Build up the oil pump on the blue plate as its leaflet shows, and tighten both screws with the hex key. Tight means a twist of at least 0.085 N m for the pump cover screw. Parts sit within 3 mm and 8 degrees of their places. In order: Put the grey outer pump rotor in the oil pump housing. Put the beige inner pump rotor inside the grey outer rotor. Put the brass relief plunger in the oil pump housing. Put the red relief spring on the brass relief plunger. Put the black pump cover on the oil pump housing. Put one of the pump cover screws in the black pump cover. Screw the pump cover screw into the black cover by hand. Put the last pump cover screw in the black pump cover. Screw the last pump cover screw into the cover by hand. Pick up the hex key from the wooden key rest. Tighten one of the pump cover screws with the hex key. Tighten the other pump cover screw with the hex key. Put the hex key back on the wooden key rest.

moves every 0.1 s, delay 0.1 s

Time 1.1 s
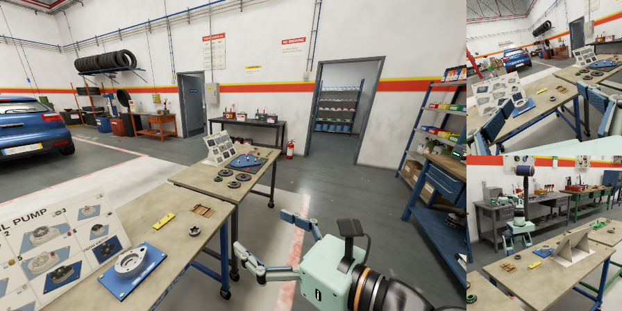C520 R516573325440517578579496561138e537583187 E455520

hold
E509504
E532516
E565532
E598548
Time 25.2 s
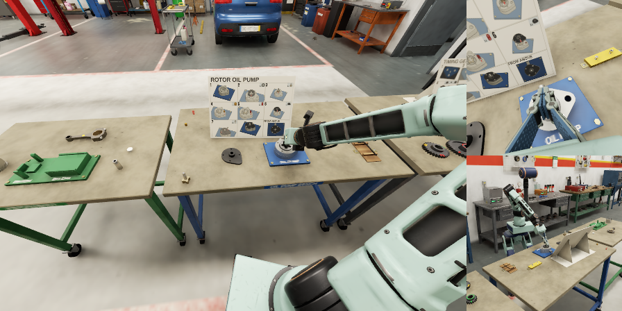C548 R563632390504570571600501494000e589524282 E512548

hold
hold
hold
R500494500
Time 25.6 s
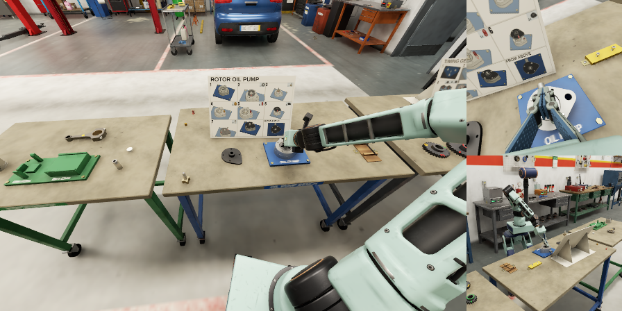C548 R562633390503570571600501494000e589524282 E512548

R497489498
R485487493500499500500
R472487487500498500536
R461490481499493500500
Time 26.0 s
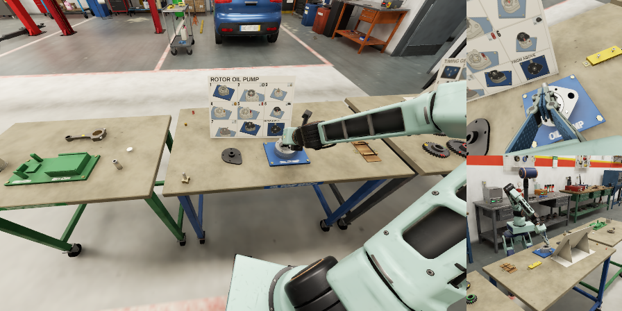C548 R556628387502570571600501496000e583519279 E512548

R454494477499488500500
R451497476499485500500
R449499475499483500500
R449500475499482500500
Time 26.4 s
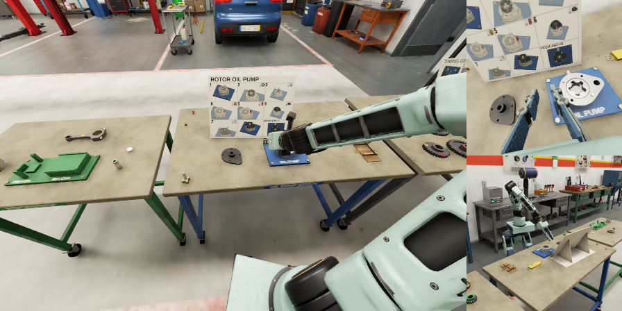C548 R536626377488571569599501516036e579515276 E512548

R449501475499482500500
R450501476499483500500
R448501476499483500500
R449501476499483500500
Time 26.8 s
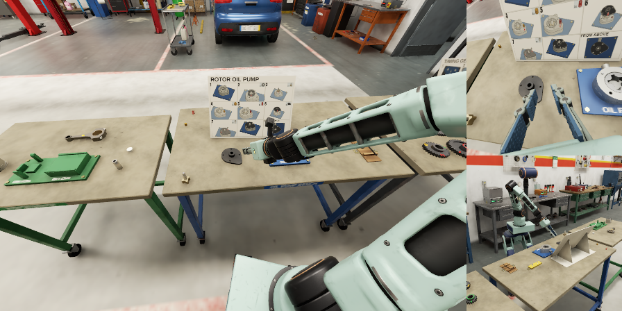C548 R516626368473572564593501538036e577514276 E512548

R450502475499482500500
R450502475499482500500
R450503476499483500500
R449503476499483499500
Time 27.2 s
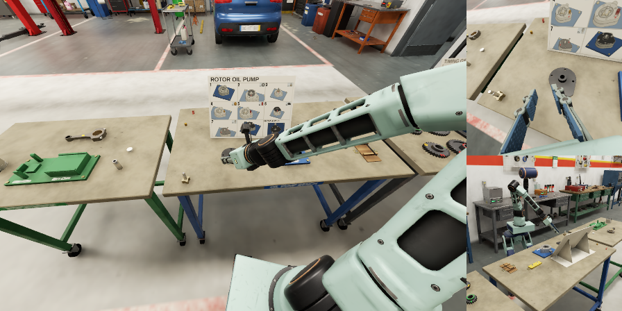C548 R494626358458573554580500560036e573514280 E512548

R450503477499483499500
R449504478499482500500
R451505479499484500500
R456506482500487500500
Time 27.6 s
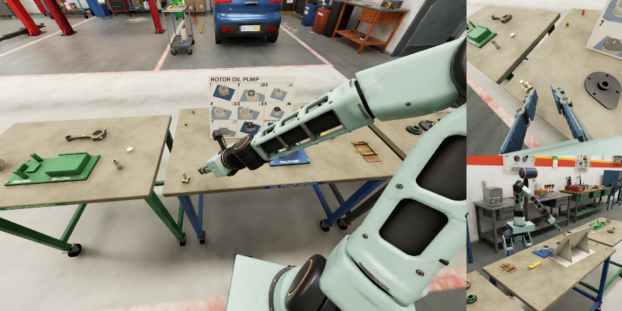C548 R472628348447574541562500579036e565514288 E512548

R462507486500491500500
R475507493500495501500
R485506498
R494504500
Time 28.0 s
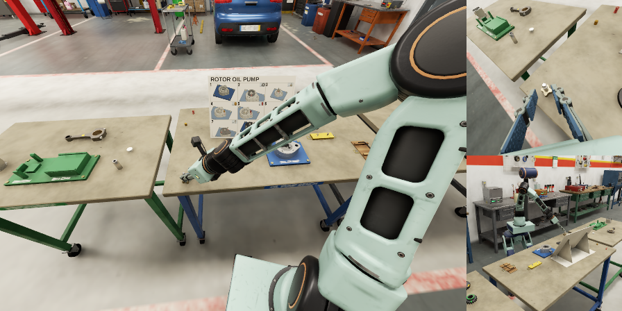C548 R457632343443574535552500585036e557518299 E512548

R498501500
hold
hold
R498502503500500499500
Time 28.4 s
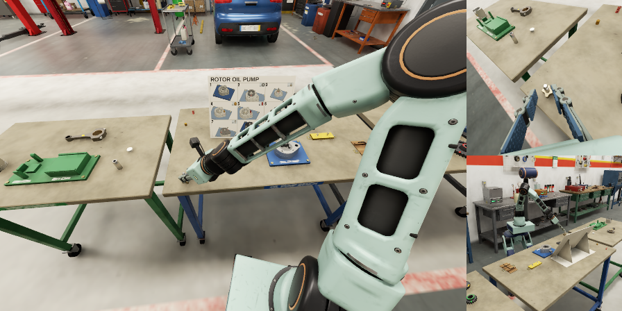C548 R456632343442574535552500585036e557519300 E512548

R495505507
R492509509
R491513508
R492512506500501500500
